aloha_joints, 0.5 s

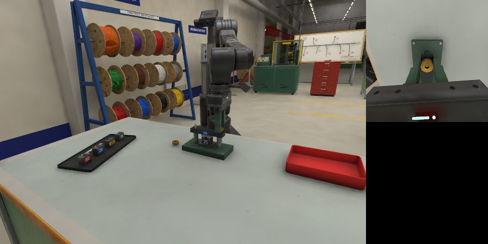R joints 7 33 68 0 79 116, 586 -130 1018, 0 0 -100, 84 -54 0, 27. Torso joints 391. Base. Camera 1241 -298 1257, -95 6 -30, 8 100 -5
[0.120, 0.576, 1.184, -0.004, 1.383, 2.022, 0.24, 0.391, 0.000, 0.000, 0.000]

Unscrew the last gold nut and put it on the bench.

[0.121, 0.578, 1.181, -0.005, 1.384, 1.591, 0.00, 0.391, 0.000, 0.000, 0.000]
